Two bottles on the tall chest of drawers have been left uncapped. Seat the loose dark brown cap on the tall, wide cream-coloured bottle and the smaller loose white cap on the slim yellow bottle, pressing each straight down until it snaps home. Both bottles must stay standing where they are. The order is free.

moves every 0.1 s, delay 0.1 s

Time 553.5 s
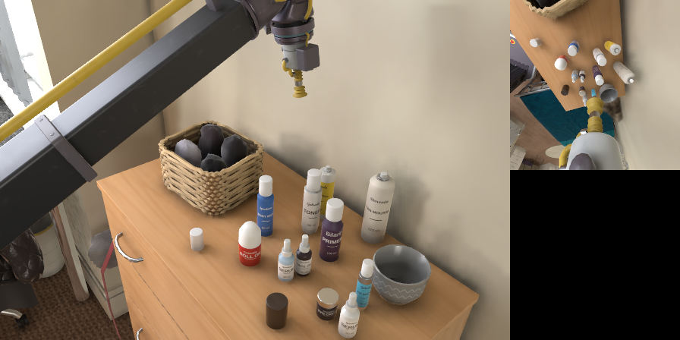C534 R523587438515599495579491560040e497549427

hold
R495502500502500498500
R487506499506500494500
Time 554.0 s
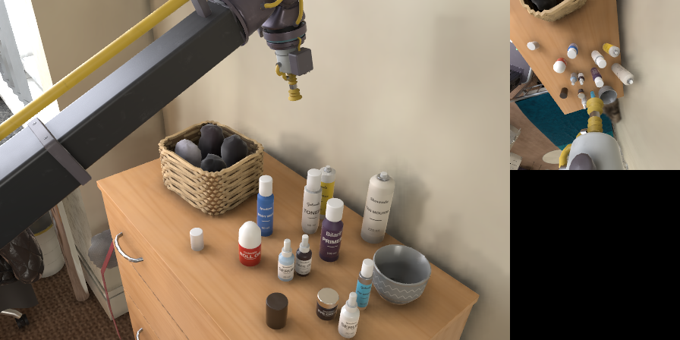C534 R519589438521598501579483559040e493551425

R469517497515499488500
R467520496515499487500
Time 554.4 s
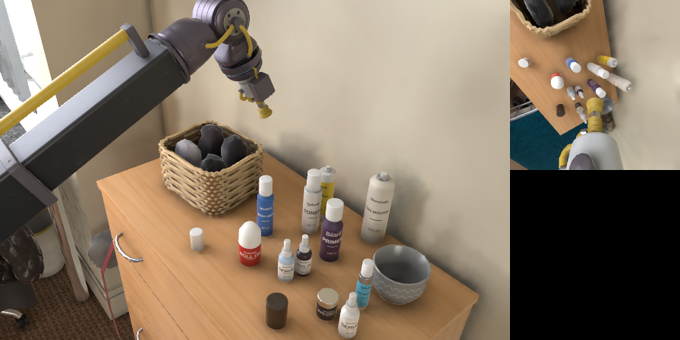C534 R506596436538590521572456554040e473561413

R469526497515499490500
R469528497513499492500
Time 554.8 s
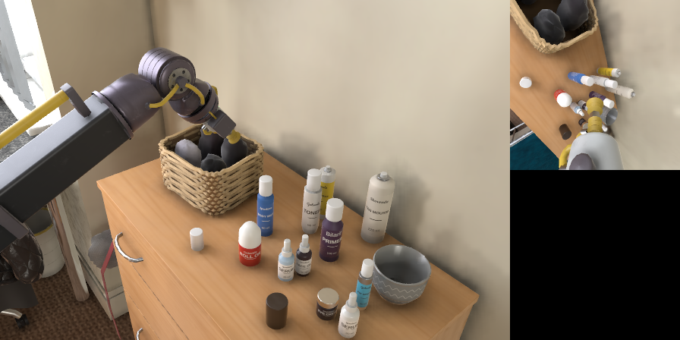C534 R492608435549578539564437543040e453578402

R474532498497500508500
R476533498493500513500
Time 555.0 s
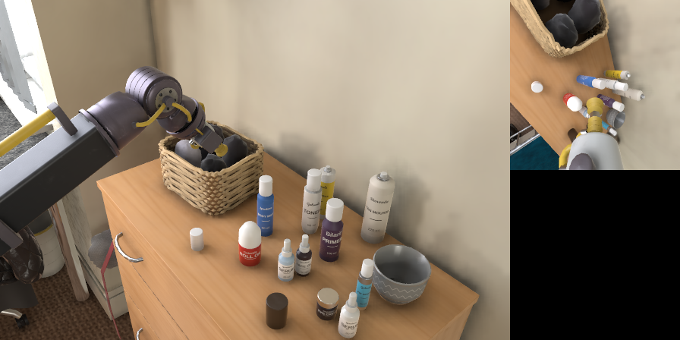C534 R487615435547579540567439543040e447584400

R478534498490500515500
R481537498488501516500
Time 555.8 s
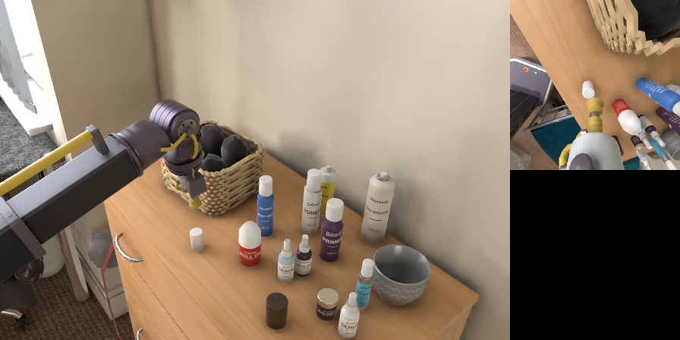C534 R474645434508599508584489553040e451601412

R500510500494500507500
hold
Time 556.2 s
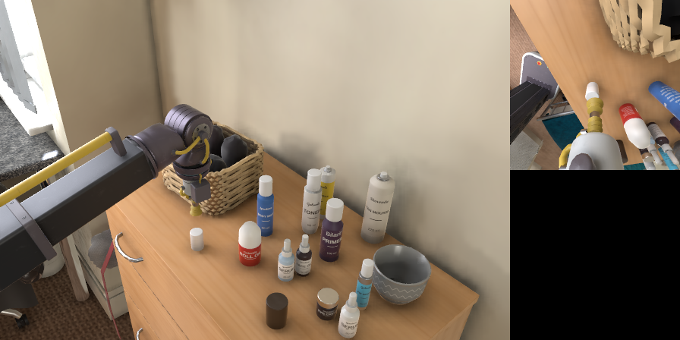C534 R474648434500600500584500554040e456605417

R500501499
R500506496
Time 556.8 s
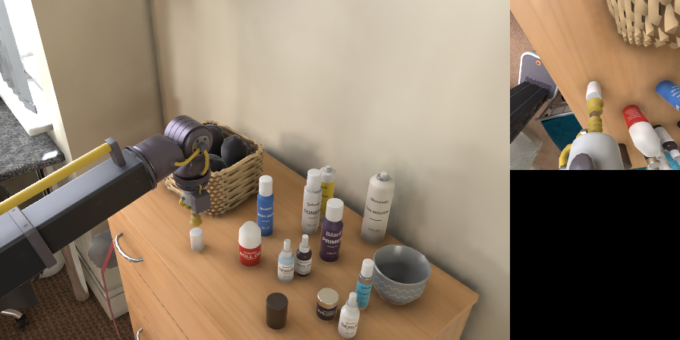C534 R474653431500600500584500554040e456609414

R500511498
R500507500
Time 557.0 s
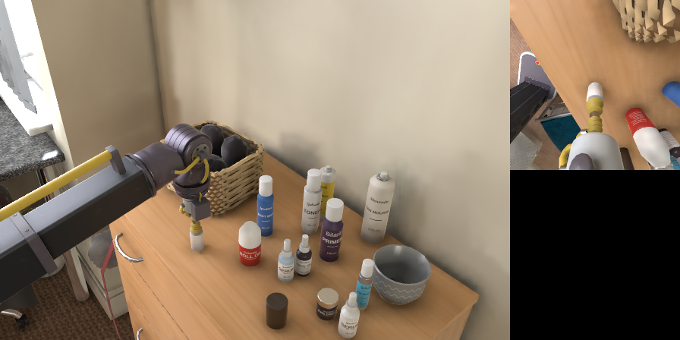C534 R474656430500600500584500554040e456612413

R500505500
hold
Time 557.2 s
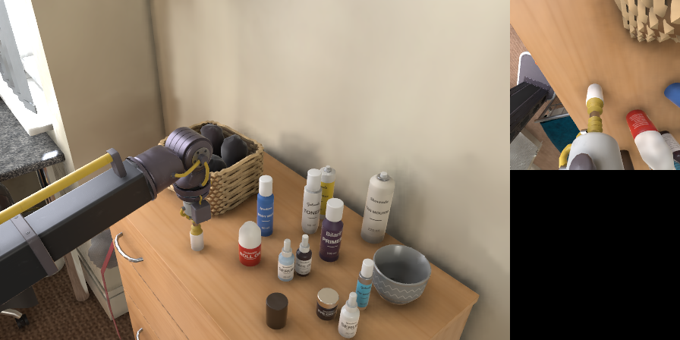C534 R474658430500600500584500554040e456613413

R500501500
hold
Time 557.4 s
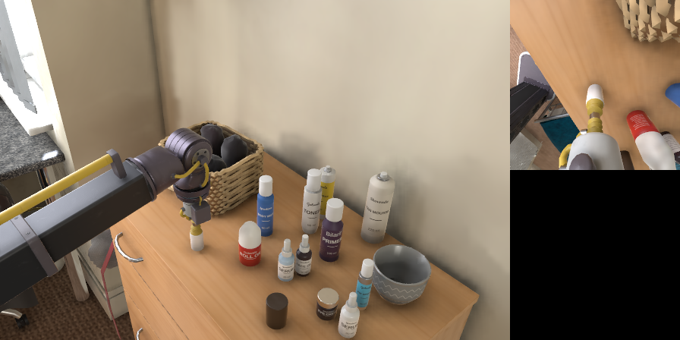C534 R474658430500600500584500554040e456614413

hold
R500501500500500500460
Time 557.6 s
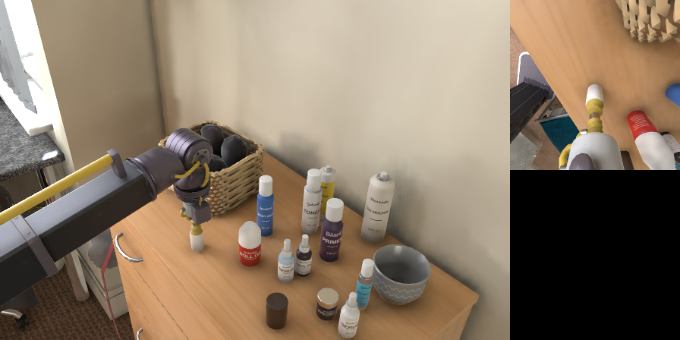C534 R474658430500600500584500554040e456614413

hold
hold
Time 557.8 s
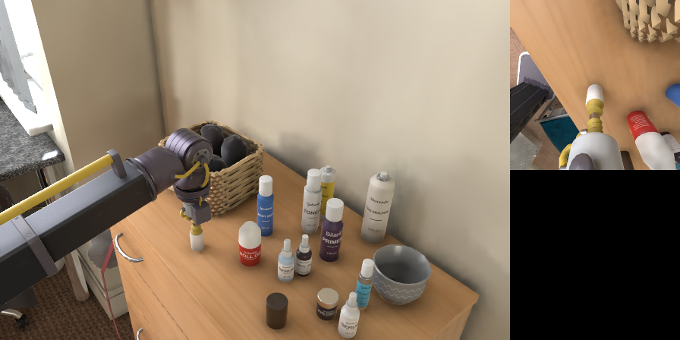C534 R474658430500600500584500554040e456614413

hold
hold
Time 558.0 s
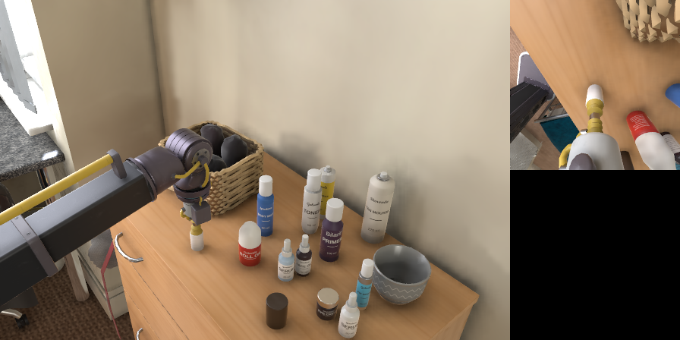C534 R474658430500600500584500554000e456614413

hold
hold
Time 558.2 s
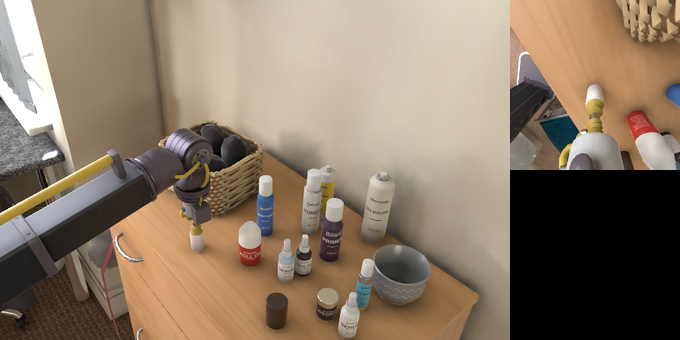C534 R474658430500600500584500554000e456614413

hold
R500487500
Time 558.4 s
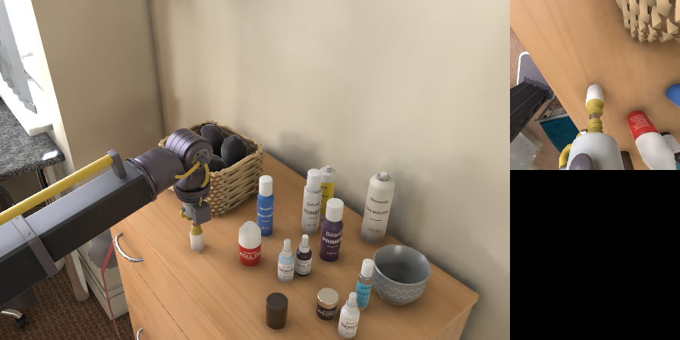C534 R474658430500600500584500554000e456614413

R500473500
R501462500500500499500
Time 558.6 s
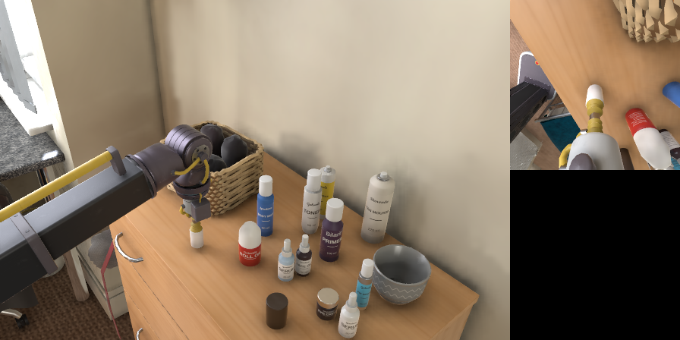C534 R474655430500600500584500554000e456612413

R503456501501500498500
R505454502505500494500
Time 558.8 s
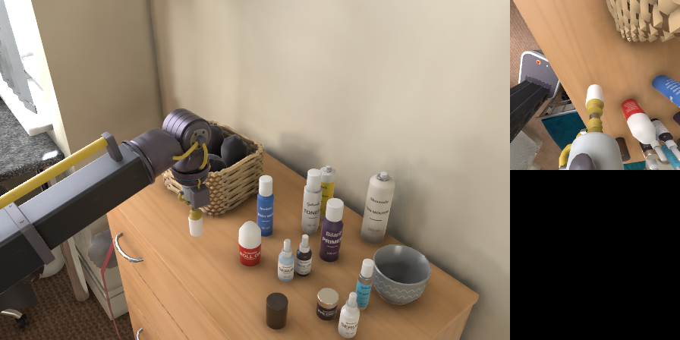C534 R474646430501600500584499554000e456605413

R508455503509500490500
R511456504512500487500
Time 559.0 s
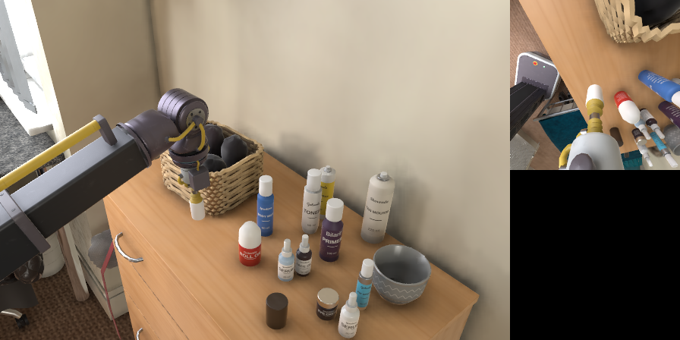C534 R475636430506600505584492554000e455597412

R516458506513500486500
R523461509513500485500
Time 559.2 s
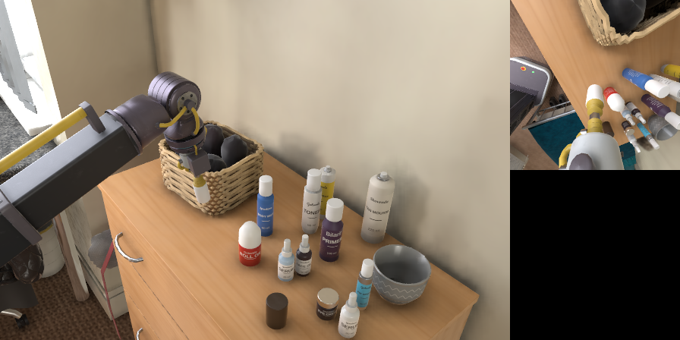C534 R478627431516598514583479552000e453589410

R529466511513500485500
R535475513512500485500
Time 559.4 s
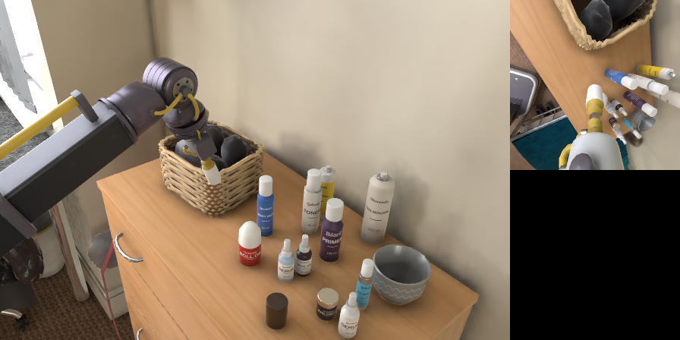C534 R483619433527594523579465550000e453583407

R539482514511500486500
R541489515508500489500
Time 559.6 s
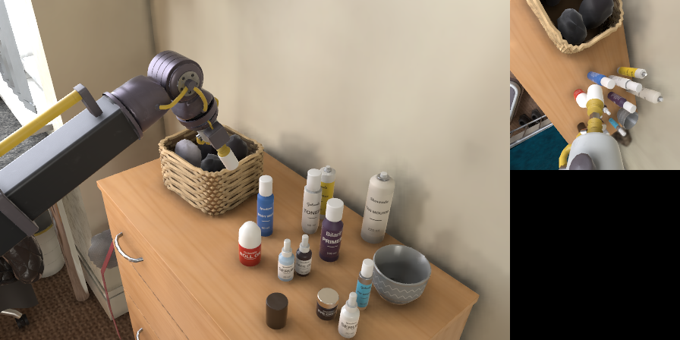C534 R491614436536588531575452546000e455580406

R543494516505501493500
R544499516499501499500
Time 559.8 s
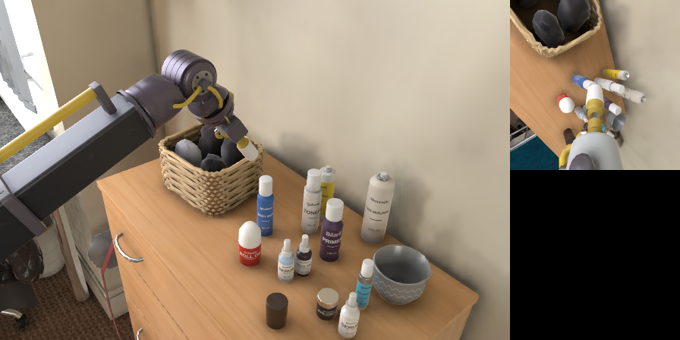C534 R500611440543583536571445543000e460580407

R543502517493501506500
R544504517489500511500
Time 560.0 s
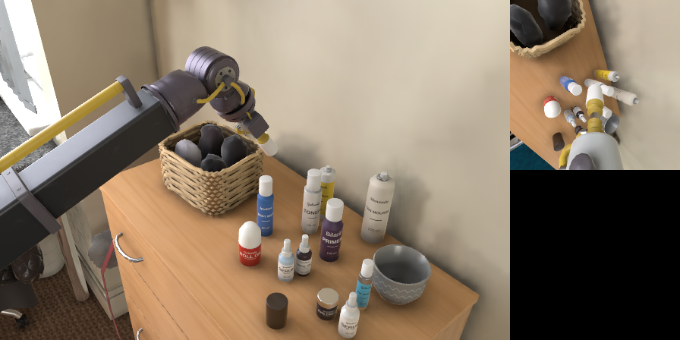C534 R510611443542584534572446544000e468580410

R543506516488500514500
R543507515487500515500
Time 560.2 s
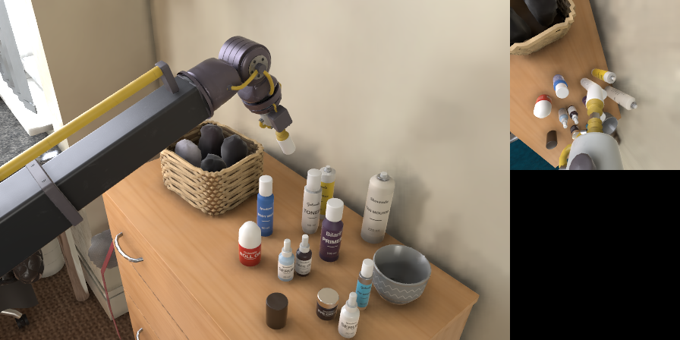C534 R519612447534590526576457548000e480577418

R543507516487500516500
R537507515488500516500
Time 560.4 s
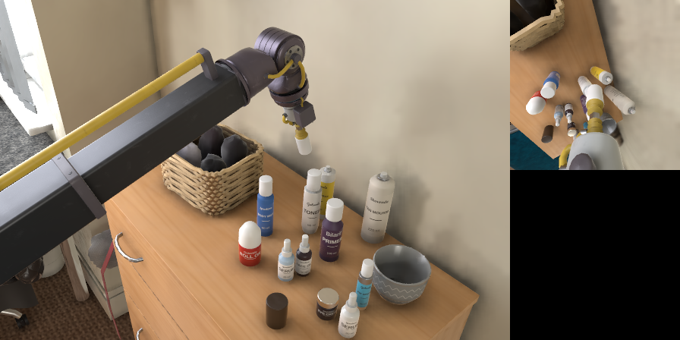C534 R528614450524596517581471551000e494576425

R531506512489500515500
R521504507491500512500
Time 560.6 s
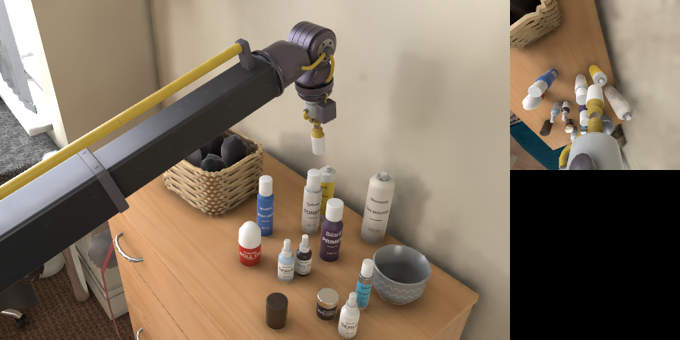C534 R536615453512599509583485553000e508575433

R513503504494500508500
R508502502496500506500
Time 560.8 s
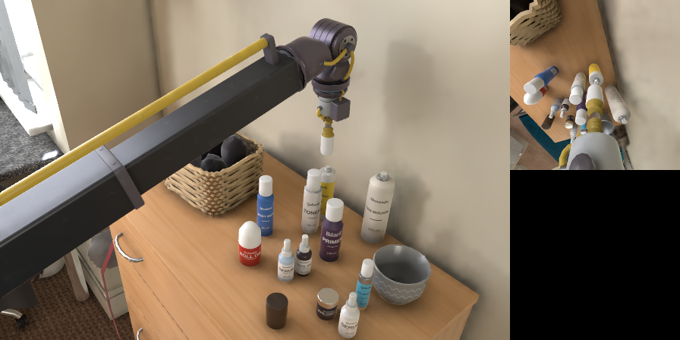C534 R540616454504600503584495554000e517575438

hold
R502500501499500501500
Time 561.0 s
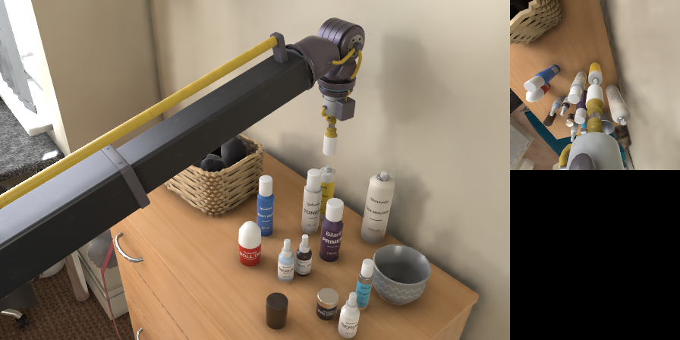C534 R541617455500600500584500554000e521575440

hold
hold
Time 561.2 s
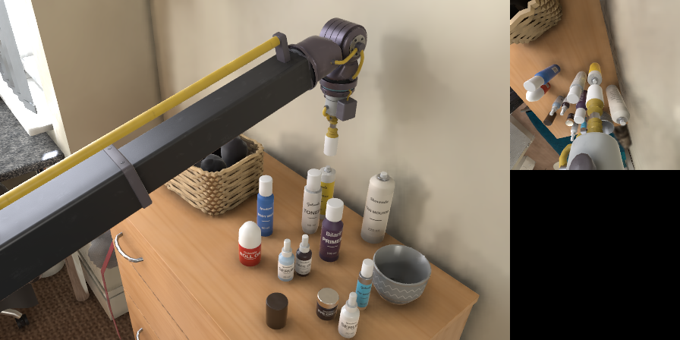C534 R542617455500600500584500554000e522575441

R500507500
R500514500
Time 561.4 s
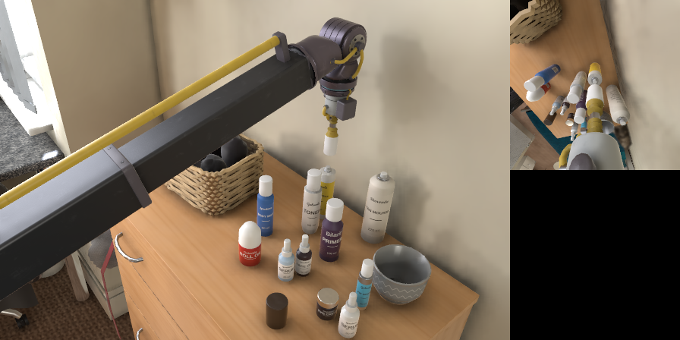C534 R542617455500600500584500554000e522575441

R500518500
R500518500
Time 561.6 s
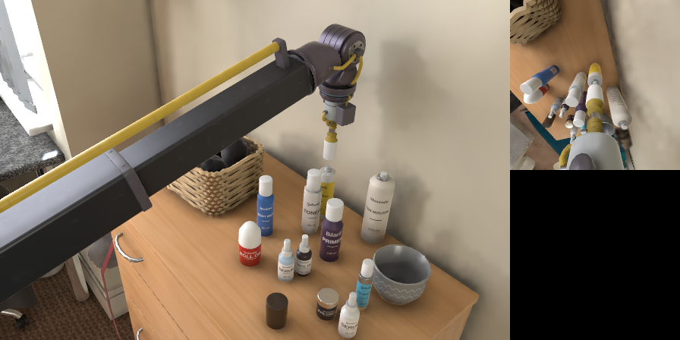C534 R541620455500600500584500554000e522578441

R500515500
R500512500
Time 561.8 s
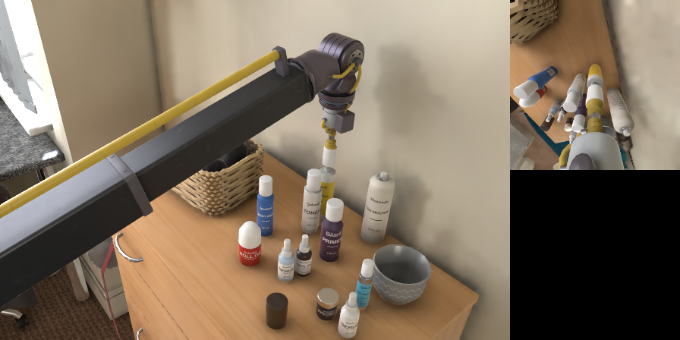C534 R541624455500600500584500554000e522581441

R500510500
R500509501
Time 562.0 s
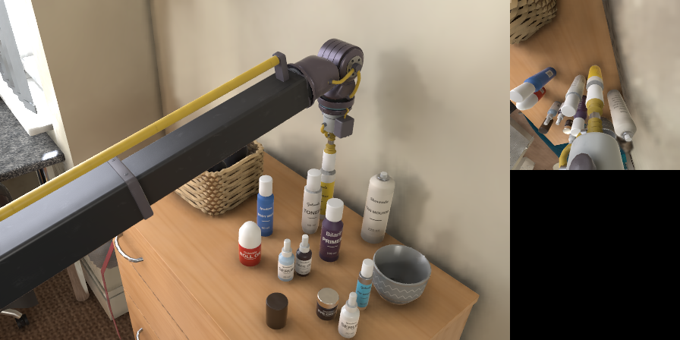C534 R541627455500600500584500554000e522584441

R501509501
R501512501
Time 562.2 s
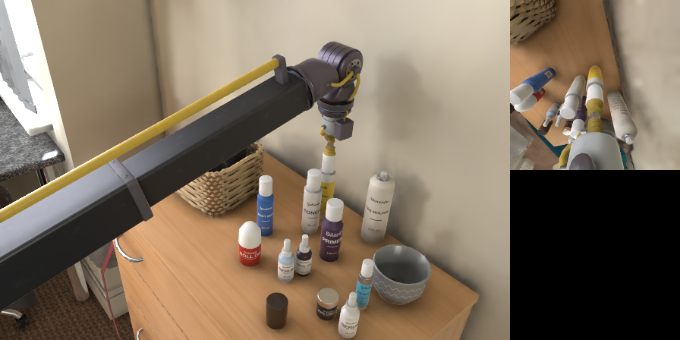C534 R541627455500600500584500554000e522585441

R502515501
R502517501
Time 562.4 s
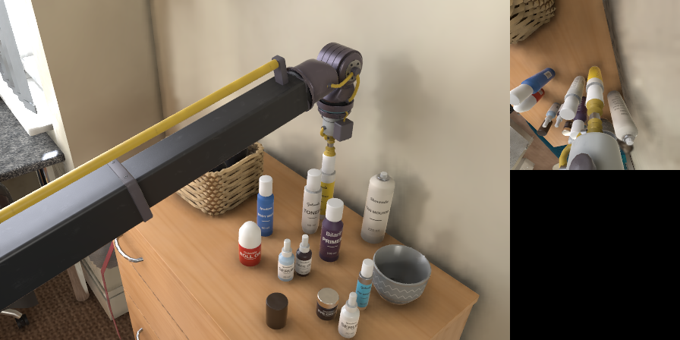C534 R541628455500600500584500554000e522586441

R502518502
R502518502
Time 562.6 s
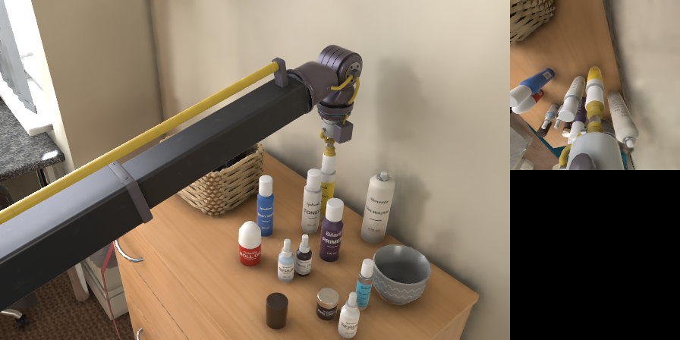C534 R541629455500600500584500554000e522587441

hold
hold
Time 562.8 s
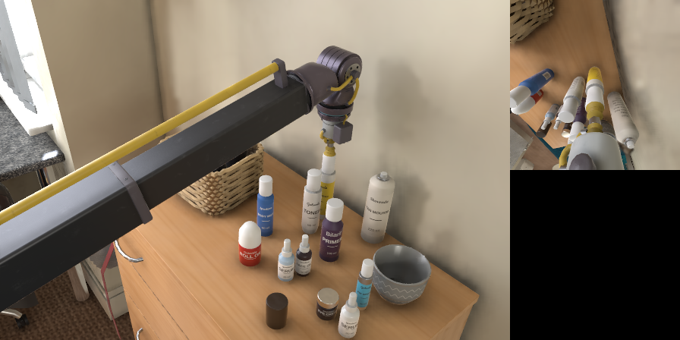C534 R541629455500600500584499554000e522587441

R502513501500500500530
R502509501
R501505501
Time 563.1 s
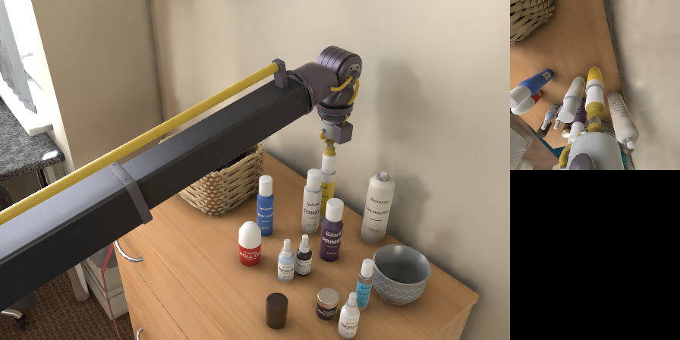C534 R541629455501600500584499554000e522587441

R501501501
R500495500
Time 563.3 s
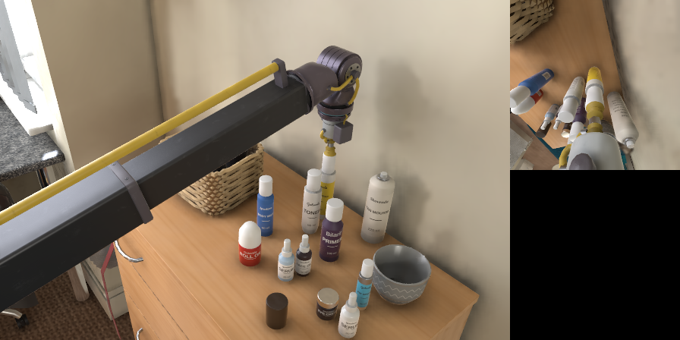C534 R542629455501600500584499554040e522587441

R499488498
R497483492503500496500
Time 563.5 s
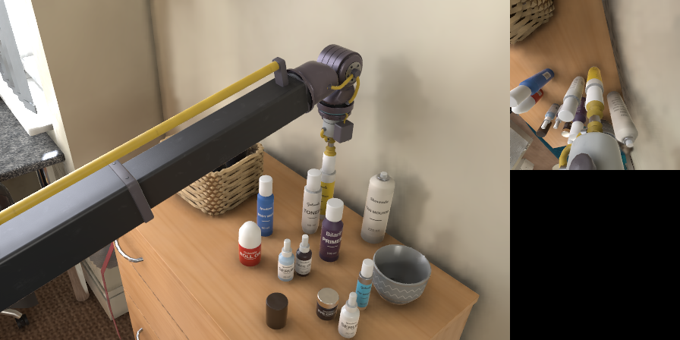C534 R542628455500600500584499554040e522585441

R494479485506500491500
R488478474509500487500
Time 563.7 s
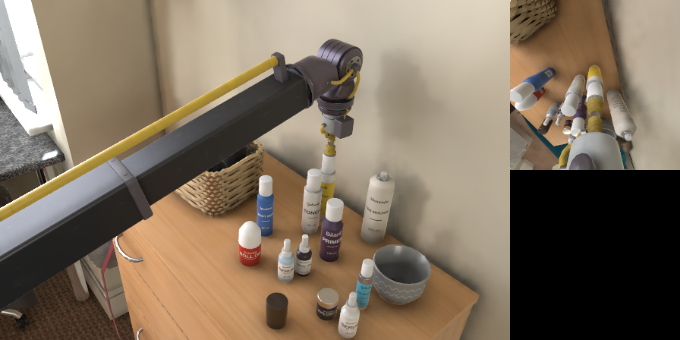C534 R541625454503600502584497554040e520582439

R485481466510500485500
R483485460511500484500
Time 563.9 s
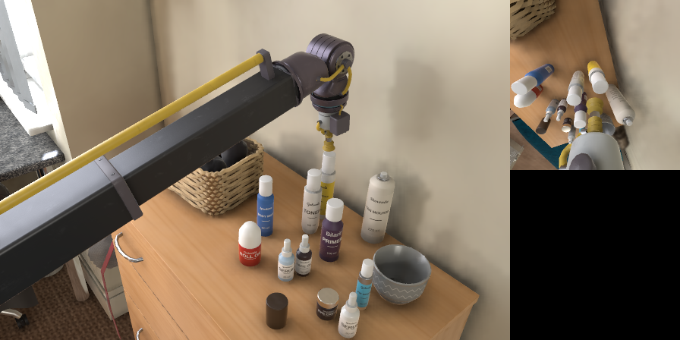C534 R539620449512599508583486553040e514579431

R482488456511500483500
R482490454510500483500
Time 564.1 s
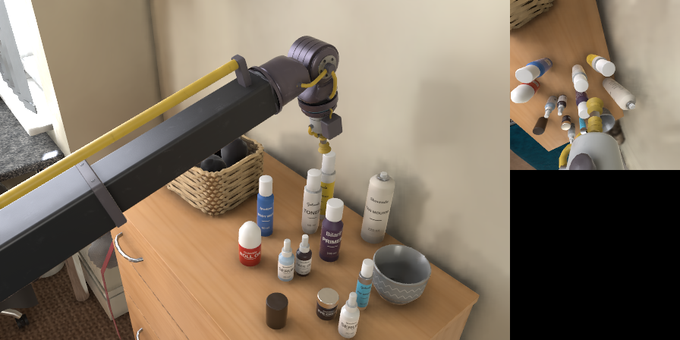C534 R536617441523596516581472552040e505578419

R482492455509501483500
R482496454508501484500
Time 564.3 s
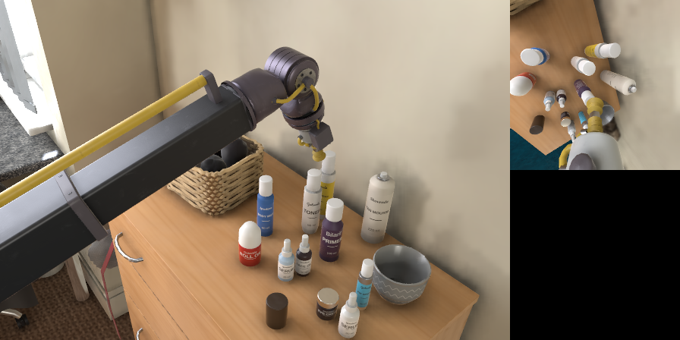C534 R532614431535591523577458549040e495578407

R481498455506501486500
R482501455502501491500
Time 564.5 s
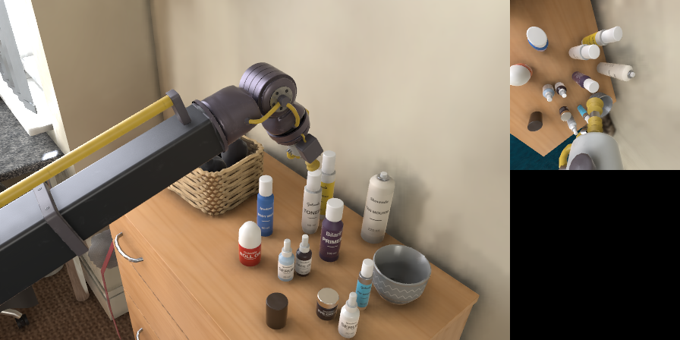C534 R528613421546584528571446545040e485581395

R482505454497501497500
R482510455494501505500
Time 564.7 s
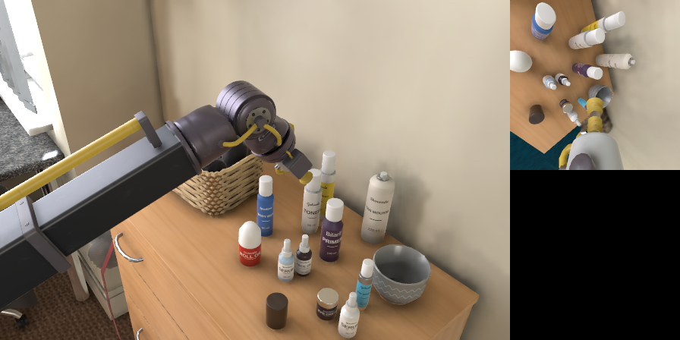C534 R524613411552580530567440544040e478583385

R483516457492501511500
R485524461490500515500
